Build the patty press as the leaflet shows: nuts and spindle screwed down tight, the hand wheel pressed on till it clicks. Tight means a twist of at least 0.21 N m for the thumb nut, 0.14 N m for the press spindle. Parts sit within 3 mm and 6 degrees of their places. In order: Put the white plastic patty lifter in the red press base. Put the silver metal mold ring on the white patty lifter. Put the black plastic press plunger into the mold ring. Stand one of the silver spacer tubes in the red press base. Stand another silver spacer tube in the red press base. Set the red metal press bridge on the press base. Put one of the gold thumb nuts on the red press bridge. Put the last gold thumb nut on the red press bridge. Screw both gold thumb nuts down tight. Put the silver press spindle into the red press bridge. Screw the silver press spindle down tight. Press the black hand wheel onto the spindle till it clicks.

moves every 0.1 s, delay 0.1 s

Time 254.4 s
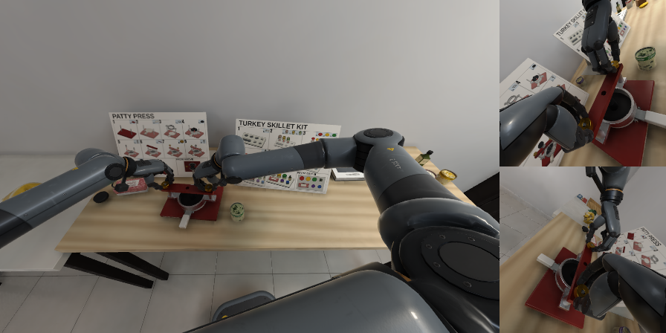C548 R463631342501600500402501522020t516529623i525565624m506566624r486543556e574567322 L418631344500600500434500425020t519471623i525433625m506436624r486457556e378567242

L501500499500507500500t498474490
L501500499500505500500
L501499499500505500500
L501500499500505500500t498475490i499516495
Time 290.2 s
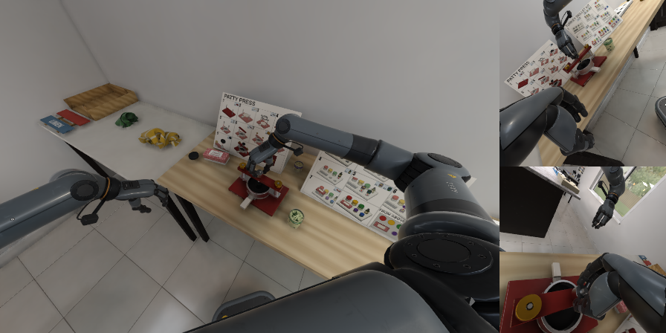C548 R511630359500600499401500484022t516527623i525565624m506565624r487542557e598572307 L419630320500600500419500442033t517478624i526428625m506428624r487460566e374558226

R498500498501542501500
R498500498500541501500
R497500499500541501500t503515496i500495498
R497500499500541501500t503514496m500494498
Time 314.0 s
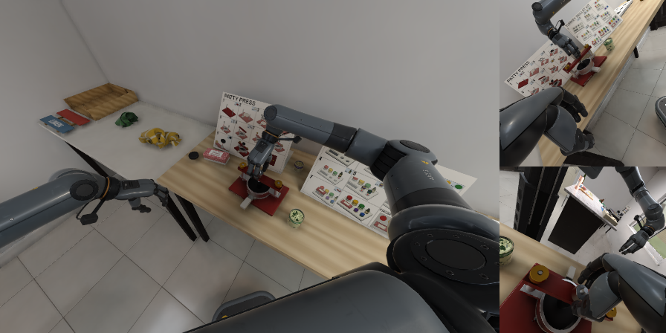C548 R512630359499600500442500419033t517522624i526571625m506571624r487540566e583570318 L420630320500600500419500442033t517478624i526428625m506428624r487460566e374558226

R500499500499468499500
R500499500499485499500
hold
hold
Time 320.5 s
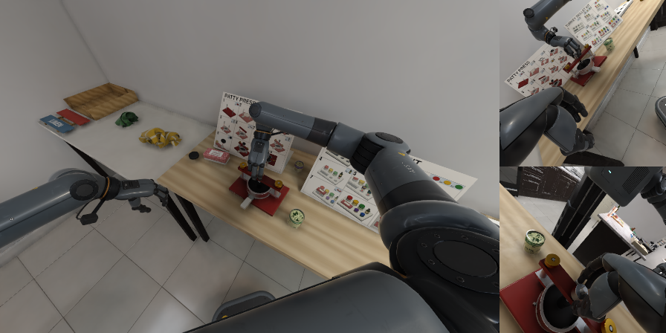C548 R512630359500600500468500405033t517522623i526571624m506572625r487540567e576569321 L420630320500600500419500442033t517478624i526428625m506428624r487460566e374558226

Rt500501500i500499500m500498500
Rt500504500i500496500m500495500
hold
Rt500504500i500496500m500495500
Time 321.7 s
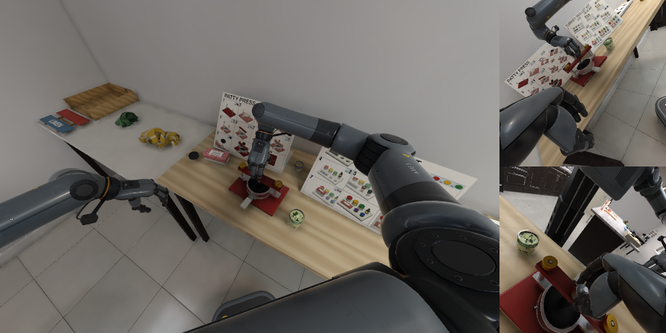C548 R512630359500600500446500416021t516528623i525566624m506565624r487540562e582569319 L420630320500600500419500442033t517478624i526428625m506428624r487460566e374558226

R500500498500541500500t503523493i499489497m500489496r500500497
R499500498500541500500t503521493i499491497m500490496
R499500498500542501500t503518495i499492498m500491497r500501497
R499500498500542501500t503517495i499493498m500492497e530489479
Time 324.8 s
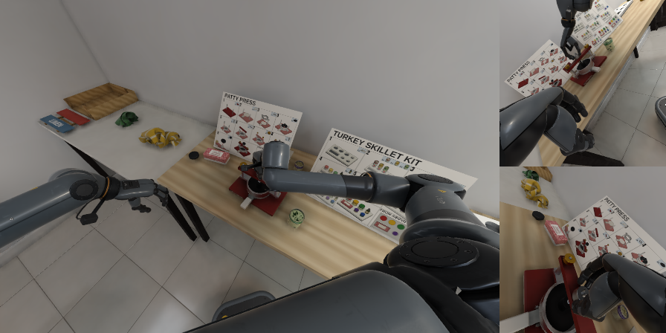C548 R511630359500600500476500597030t517523623i526570625m506569625r486543556e601582301 L420630320500600500419500442033t517478624i526428625m506428624r487460566e374558226

R502500499500458501500i500501500m500502500r500498504
R501500500500458500500r500497506
R501500500500459500500r500498508
R501500500500460500500
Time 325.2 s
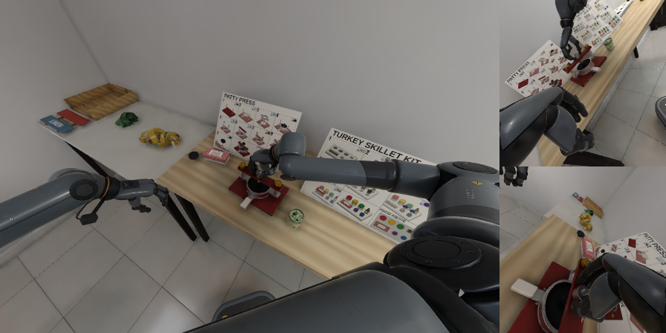C548 R511631359501600501423500564032t517522623i526571625m506571625r487540561e607570299 L419630320500600500419500442033t517478624i526428625m506428624r487460566e374558226

R502500501500460500500r500500504
R502500500499460500500
R500499500499460500500r500500502
R499499500499459501500
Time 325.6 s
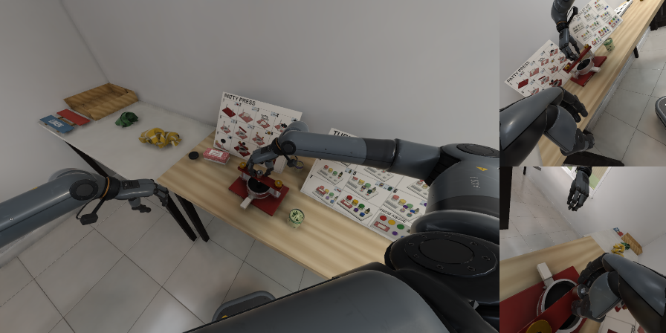C548 R512631359501600501400501510033t517522623i526571625m506572625r487540566e605563304 L420630320500600500419500442033t517478624i526428625m506428624r487460566e374558226

R500499500499458501500
R500499500499458500500
R500500500500458499500
R501500500500458499500e466504521
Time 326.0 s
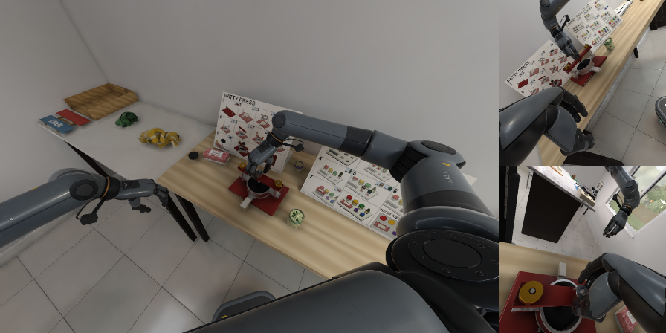C548 R511630359499600500414499450033t517522623i526571625m506572625r487540567e594567312 L420630320500600500419500442033t517478624i526428625m506428624r487460566e374558226

R501500500499458499500
R500499500499458499500
R500500500500466499500
R500500500500482499500
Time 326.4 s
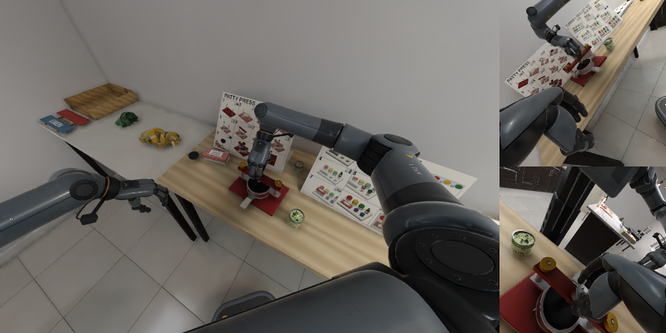C548 R511630359499600500459499409033t517522623i526571625m506572625r487540567e580569320 L420630320500600500419500442033t517478624i526428625m506428624r487460566e374558226

R501500499
hold
hold
hold
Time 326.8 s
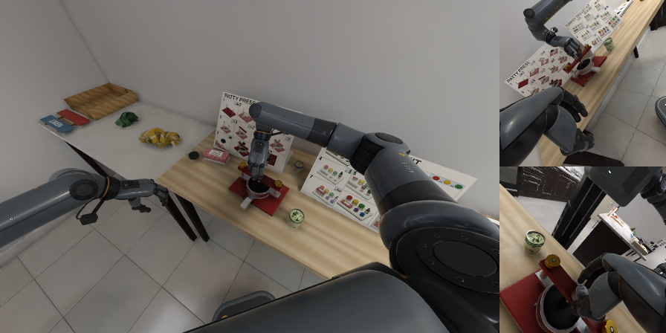C548 R512630359500600500468500405033t517522623i526571625m506572625r487540567e576569321 L419630320500600500419500442033t517478624i526428625m506428624r487460566e374558226

Rt500502500i500498500m500497500
Rt500504500i500495500m500495500
Rt500504500m500495500
Rt500504500i500495500m500495500
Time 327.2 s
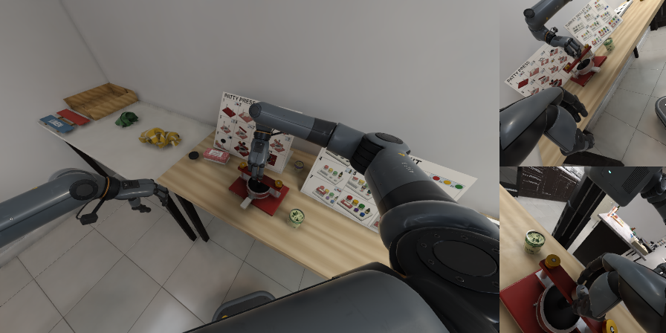C548 R512630359500600500467500405027t517524623i525568625m506568625r487540567e576569321 L420630320500600500419500442033t517478624i526428625m506428624r487460566e374558226

Ri500499499m500499499
Rt501514496i500494498m500494497r500500498
Rt503525492i499489497m500489495r500500497
Rt503527490i499488496m500488495
R500499499500503500500t503527491i499486496m500487495r500500497
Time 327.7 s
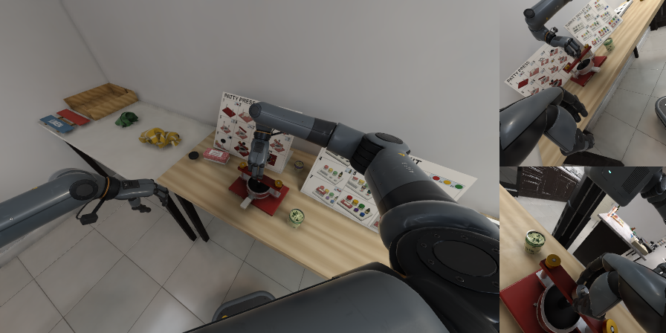C548 R512631359500600500467500405022t517527623i525566624m506566624r487540565e576569321 L420630320500600500419500442033t517478624i526428625m506428624r487460566e374558226

R500499499500517500500t503526491i499487496r500500497e515497494
R499499498500533501500t503525492r500500497
R499500499500540501500t503523492i499489497m500489496r500500497
R499500499500541501500t503522493i499490497m500490496r500500497
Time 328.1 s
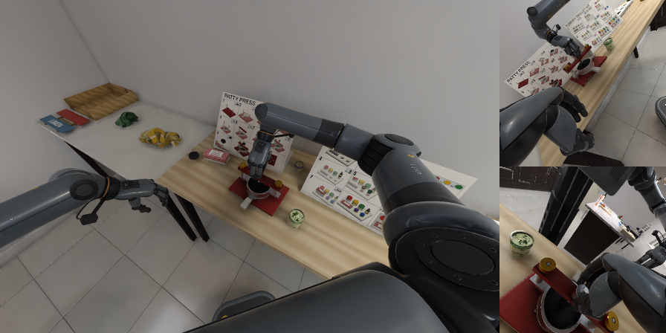C548 R512631359500600500444500417021t516527623i525565624m506565624r487540561e582569319 L420630320500600500419500442033t517478624i526428625m506428624r487460566e374558226

R499500499500541500500t503520494i499491498m500491497e534493480
R499500499500541500500t503519495r500501498
R499500499500542501500t503518495i499492498m500492497
R499500499500542501500t502517495r500501499
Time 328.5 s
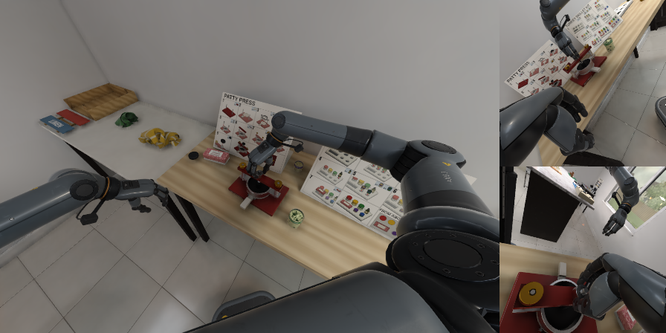C548 R511631359500600500406500466022t517527623i525565624m506565624r487540558e596567311 L420630320500600500419500442033t517478624i526428625m506428624r487460566e374558226

R499501499500541500500t502516496i499493498m500493498r500501499
R499501499500541500500r500501499
R499500499501541500500r500501499e513507484
R499500499501541501500r500501499
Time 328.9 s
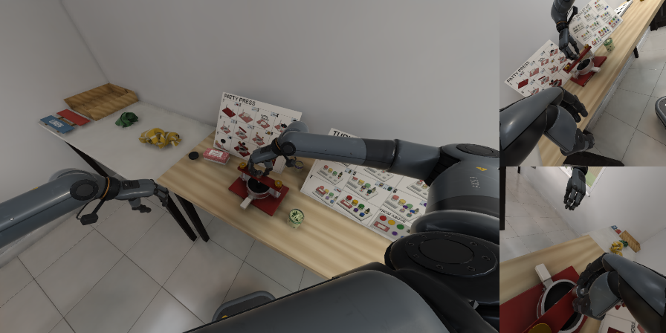C548 R511631359500600500407501536022t516527623i525565624m506565625r487542557e607564301 L420630320500600500419500442033t517478624i526428625m506428624r487460566e374558226

R499500499501541501500t503515496i500494498
R499500500500542500500
R499500500500542500500t503514496m500493497
R499500500501542500500
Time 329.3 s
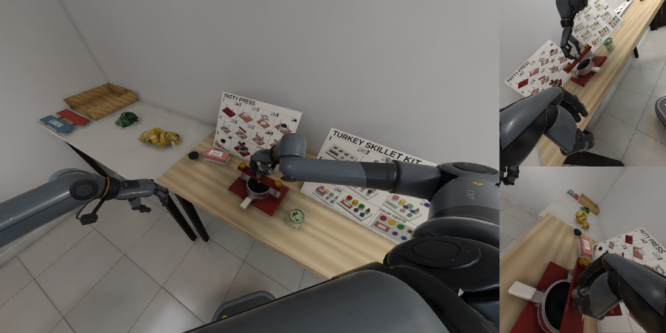C548 R511631359500600500439500579022t516527623i525565624m506566625r486543556e607572298 L419630320500600500419500442033t517478624i526428625m506428624r487460566e374558226

R499500501501542499500t503515496i499493498m500492497
R499499501500539499500t503517495i499492498
R499499500500524499500t503518495i499491498m500491497
hold
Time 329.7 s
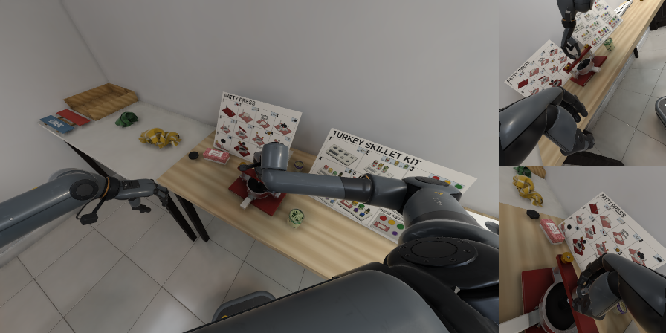C548 R511631359499600500500500600022t516527623i525566624m506566624r486543556e597586301 L420630320500600500419500442033t517478624i526428625m506428624r487460566e374558226

R500499500t504518495
hold
Rt503517496
hold
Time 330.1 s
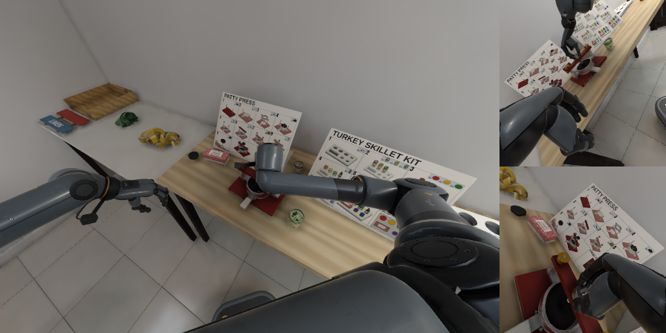C548 R511631359500600500503500600022t517527623i525566625m506566625r486543556e596586301 L419630320500600500419500442033t517478624i526428625m506428624r487460566e374558226

R499499500500501500500t502513497i499494498m500494498
Rt501505498i500498499m500498499
Rt500500499i500501500m500501500
Rt500499500i500501500m500501500
R500499500500498500500t500499500i500502500m500502500
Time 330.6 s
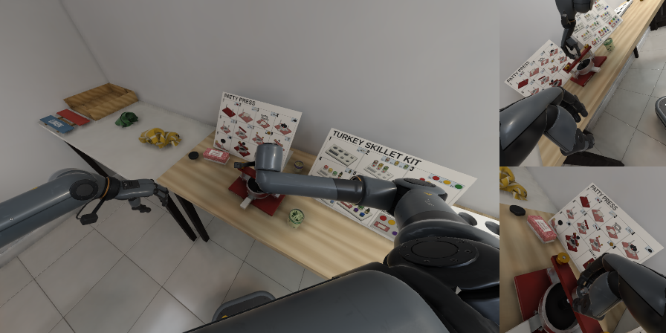C548 R511631359500600500503500600024t517526623i525566624m506566625r486543556e596587301 L419630320500600500419500442033t517478624i526428625m506428624r487460566e374558226

R500500500500484499500t501498500i500502500m500502500
R500501499500468499500t501497500i500504500m500504500e523477492
R501500499500460500500t501497500m500503500
R502500499500458501500t500499500r500499503
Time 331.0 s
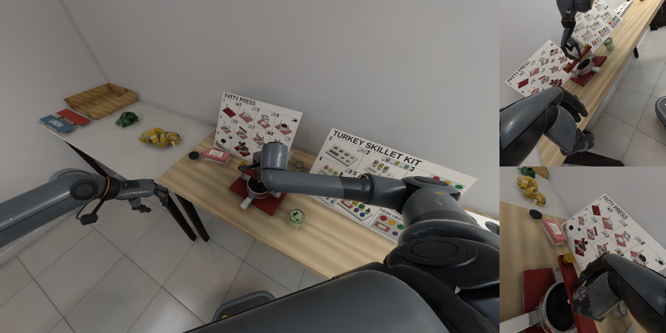C548 R511631359501600500479500598029t517523623i526569625m506569625r486543556e601582300 L420630320500600500419500442033t517478624i526428625m506428624r487460566e374558226

R502500499500458501500i500501500r500499505
R501500499500459500500r500500506
R500500500500459500500r500499505
R501500501499460500500r500499505
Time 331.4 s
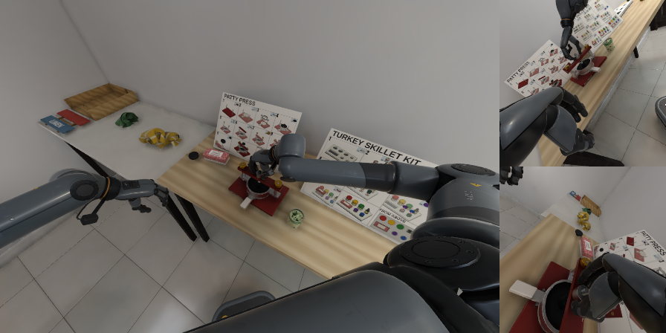C548 R511631359500600501425500567032t517522623i526571625m506571625r487542561e607570299 L420630320500600500419500442033t517478624i526428625m506428624r487460566e374558226

R502500501499461500500
R502500500500461500500r500499503
R501499500500459500500
R500499500499458500500
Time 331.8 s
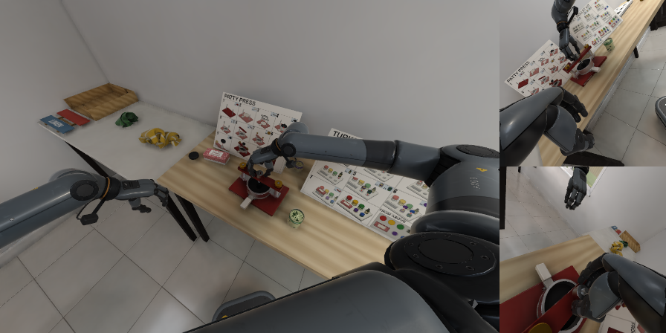C548 R512631359500600501401500513032t517522623i526571625m506571625r487541566e604563304 L420630320500600500419500442033t517478624i526428625m506428624r487460566e374558226

R499499500499458500500
R500500500499458500500
R500500500499458500500
R500499500499458500500
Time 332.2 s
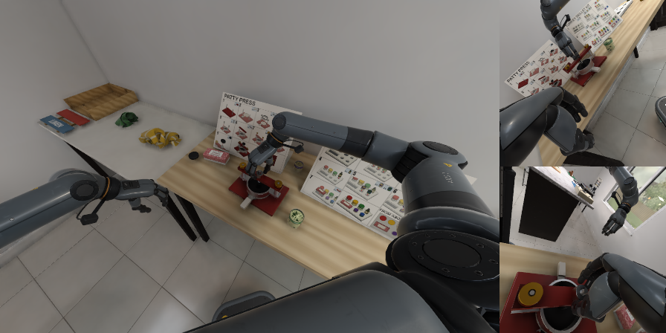C548 R512631359499600501412500452032t517522623i526571625m506571625r487540567e593568312 L420630320500600500419500442033t517478624i526428625m506428624r487460566e374558226

R501499500500458499500e464500520
R501500500500459499500
R500500500500471499500
R500500499500487499500
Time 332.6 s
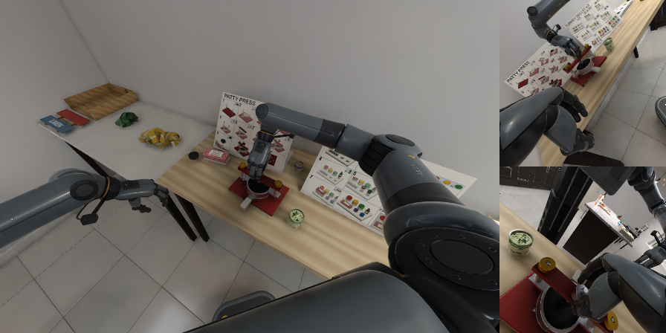C548 R512631359499600500457499410032t517522623i526571625m506571625r487540567e579569320 L420630320500600500419500442033t517478624i526428625m506428624r487460566e374558226

hold
hold
R501500500
hold
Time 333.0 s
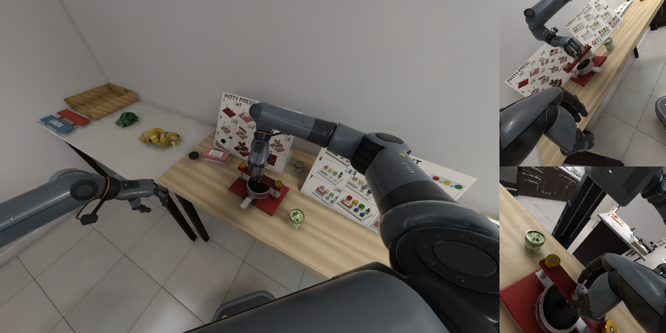C548 R512631359499600500468500405032t517522623i526571625m506571625r487540567e576569321 L420630320500600500419500442033t517478624i526428625m506428624r487460566e374558226

Rt500503500i500496500m500495500
Rt500504500i500495500m500494500
Rt500504500m500494500
Rt499500500i500496500
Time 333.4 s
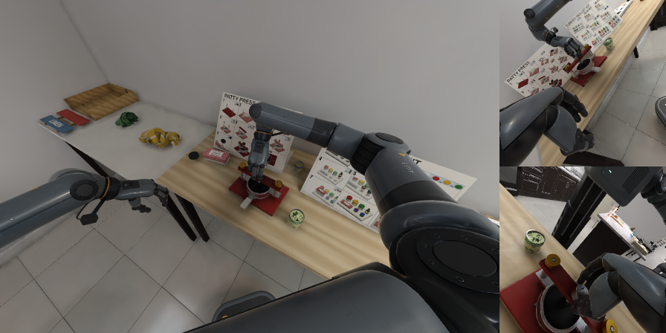C548 R512631359500600500467500405027t517524623i525568625m506568625r487540567e576569321 L420630320500600500419500442033t517478624i526428625m506428624r487460566e374558226

Rt500508498i500497499m500496498r500500499
Rt502520494i499491497m500491495r500500497
Rt503529490i499487496m500487494
Rt503527491i499488496r500500497
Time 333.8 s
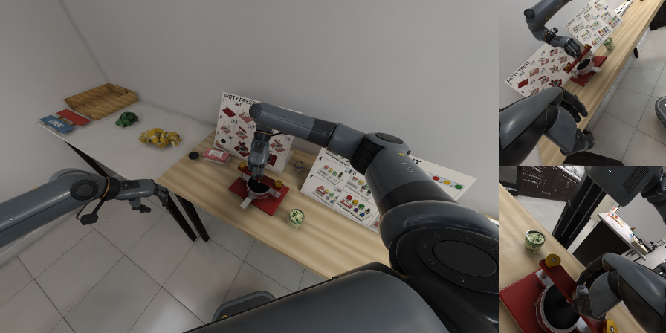C548 R512631359500600500467500405021t517527623i525565624m506565624r487540564e576569321 L420630320500600500419500442033t517478624i526428625m506428624r487460566e374558226

Ri499487496m500487495r500500497
Rt502518495i499491498m500491497r500500497
Rt502516496i499492498m500492497r500500497
R500499499t502515496i499493498r500500497
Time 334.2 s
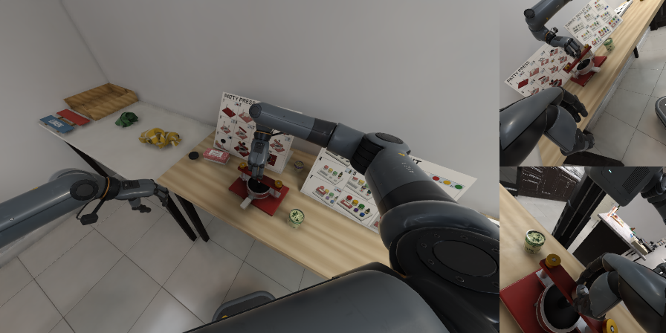C548 R512631359500600500467500405022t516527623i525565624m506565624r487540561e576569321 L420630320500600500419500442033t517478624i526428625m506428624r487460566e374558226

Rt502514497m500493498
Rt502513497i500494499r500501498
R500499499m500494498r500501498
Rt502513497
Rt502512497i500495498m500495498r500501499
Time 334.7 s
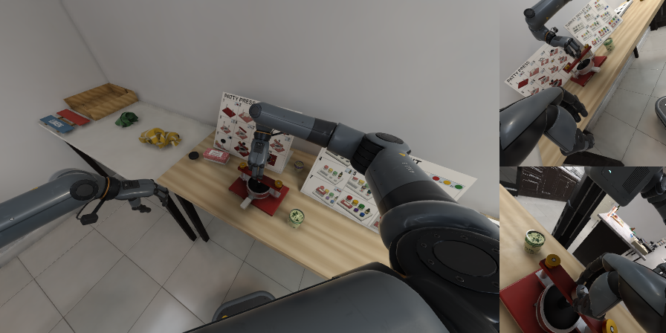C548 R512631359500600500467500405022t517526623i525565625m506565625r487541558e576569321 L420630320500600500419500442033t517478624i526428625m506428624r487460566e374558226

R500500499500511500500t502511497
R500500499500526500500r500502499
R500499498500534500500
R500499498500535501500t501514497i500494499m500494498e530496486
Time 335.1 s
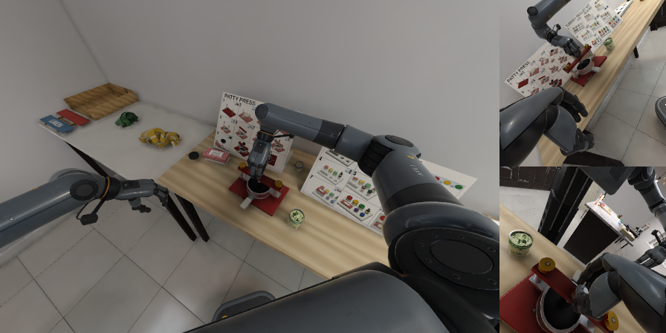C548 R512631359500600500445500417022t517526623i525565624m506565624r486543556e580570319 L420630320500600500419500442033t517478624i526428625m506428624r487460566e374558226

R500499499500536501500t502518495i499493498m500493497
R500499498500536500500t503520494i499491498m500491497
R499500498500536501500t503521494m500491496
R499500498500536501500t503520494
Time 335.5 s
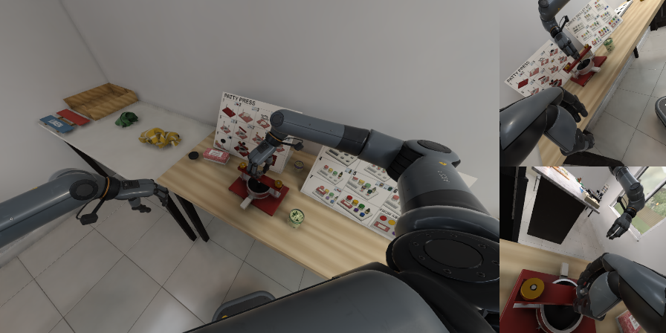C548 R512631359500600500409500458022t516527623i525565624m506565624r486543556e593568312 L420630320500600500419500442033t517478624i526428625m506428624r487460566e374558226

R499499498500529501500t503519495i499492498m500492497
R499499498500519501500e512491491
R499499498500514500500t504517495i499493498
R499500498500513500500t504517496m500492497
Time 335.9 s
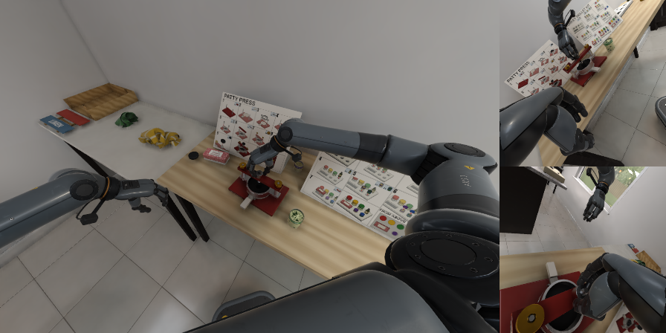C548 R511631359500600500400500495022t516527623i525565625m506565625r486543556e601565306 L420630320500600500419500442033t517478624i526428625m506428624r487460566e374558226

R499499498500512500500t504516496m500493497
R499499498500512500500i499494498
R499500498500512500500t504515496
R499499498500513500500
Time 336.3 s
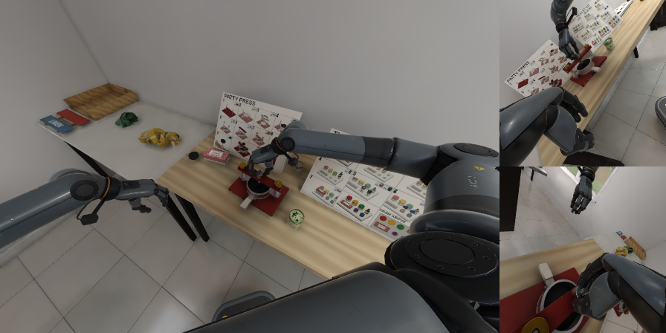C548 R511631359500600500401500516022t517526623i525565624m506565624r486543556e604563304 L420630320500600500419500442033t517478624i526428625m506428624r487460566e374558226

R499499498500513500500t503516496
R499499498500512501500i499493498
R499499498501512500500t503517495m500492497
R498499498501513500500i499492498
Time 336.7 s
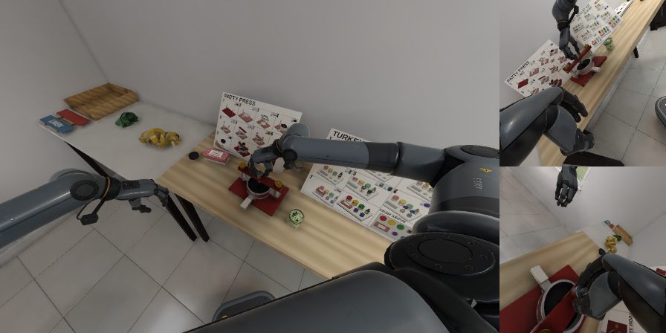C548 R511631359500600500406500535022t517527623i525565624m506565624r486543556e606563302 L420630320500600500419500442033t517478624i526428625m506428624r487460566e374558226

R498499498500513500500
R498499498500512500500
R498499498500512500500
R498499498500513500500
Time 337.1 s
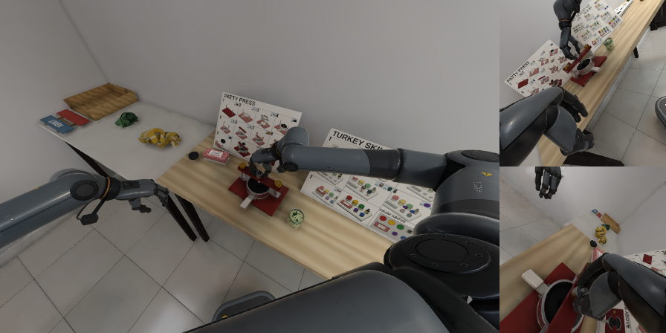C548 R511631359500600500414500550022t516527623i525565624m506565624r486543556e607564300 L419630320500600500419500442033t517478624i526428625m506428624r487460566e374558226

R498499498501513500500
R499499498501512500500
R498499498500512500500e500505499
R498499499500513500500t504515496m500492497
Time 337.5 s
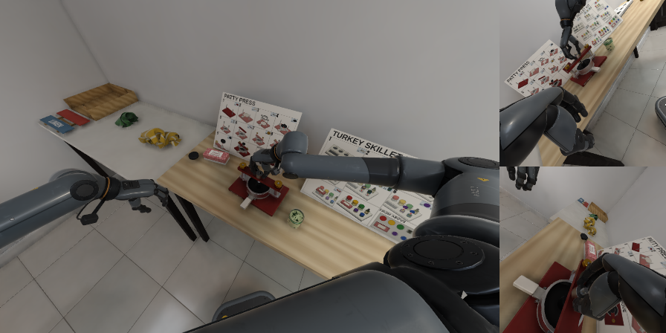C548 R511631359500600500425499566022t516527623i525565625m506565625r486543556e608567299 L420630320500600500419500442033t517478624i526428625m506428624r487460566e374558226

R498499499500513500500
R498499499500513500500
R498499499501512500500
R498499499501512500500
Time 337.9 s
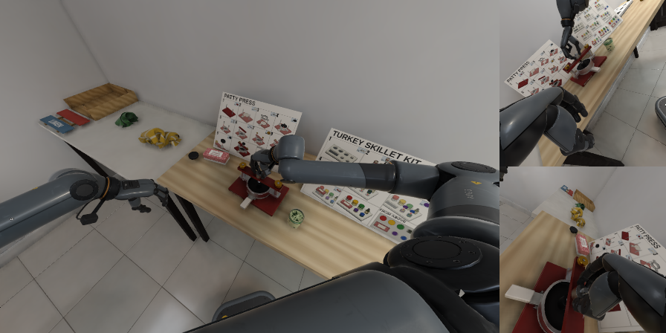C548 R511631359499600500440500580022t517527623i525565625m506565625r486543556e607570299 L419630320500600500419500442033t517478624i526428625m506428624r487460566e374558226

R498499499500513500500
R498499499500513500500
R499499499500513499500
R499499499500513499500
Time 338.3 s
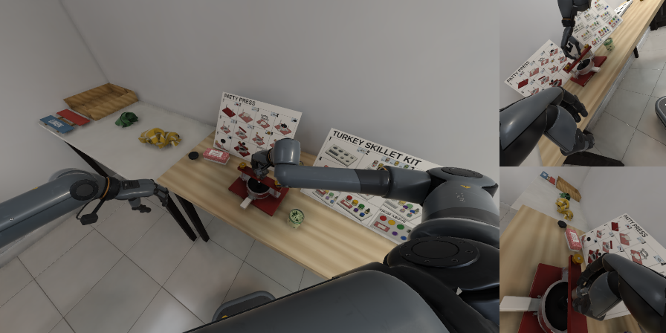C548 R511631359499600500456499590022t516527623i525565625m506565625r486543556e606574299 L419630320500600500419500442033t517478624i526428625m506428624r487460566e374558226

R499499499500510500500
R499499500500507500500
R500499500500505500500
R500499500501504499500
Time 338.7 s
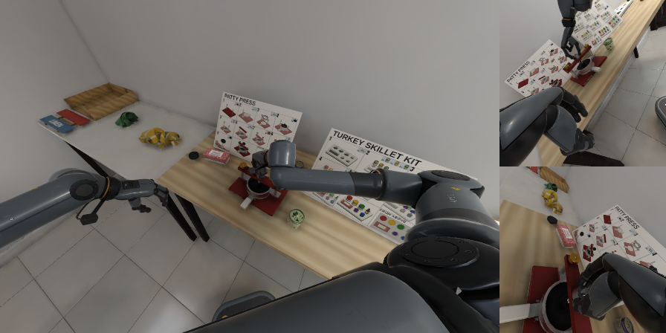C548 R511631359499600500468500595022t517527623i525564624m506566625r486543556e604577300 L420630320500600500419500442033t517478624i526428625m506428624r487460566e374558226

R500499500501505499500t505515496i499494498
R500499500500505500500
R500499500500505500500
R501499500500505500500
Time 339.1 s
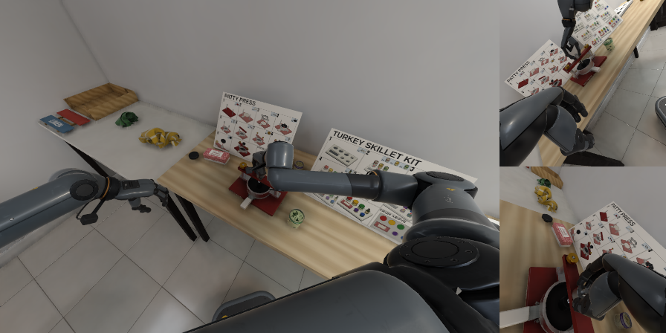C548 R511631359500600500474500597022t517527623i525564624m506566625r486543556e603579300 L420630320500600500419500442033t517478624i526428625m506428624r487460566e374558226

R500499500500504500500
R500499500500504500500
R500500500500499500500
hold
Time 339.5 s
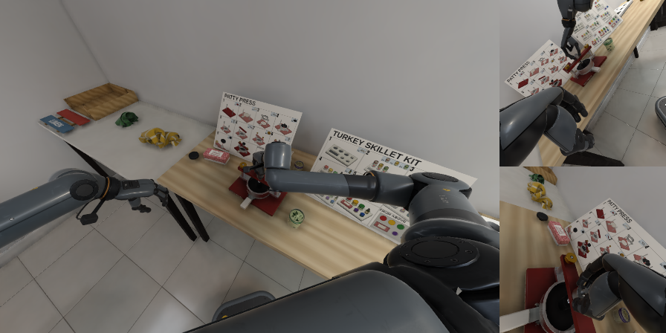C548 R511631359500600500479500598021t518527623i525564624m506566625r486543556e602580301 L420630320500600500419500442033t517478624i526428625m506428624r487460566e374558226

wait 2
Rt501515496
R501499499500501500500t501519494i499493498m500490496
R501499499500505500500t501522493i499491497m500488495
R502499500500510500500t502522493m500487495
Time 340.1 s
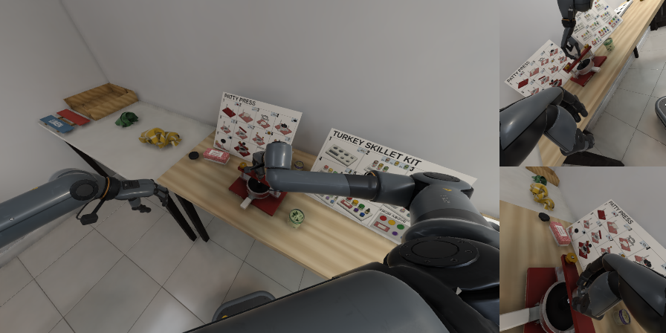C548 R511631359500600500478500598021t519528623i525564624m506566625r486543556e602580300 L420630320500600500419500442033t517478624i526428625m506428624r487460566e374558226

R502499500500512500500t502522493
R502499500500511500500
R503499500500507500500
hold
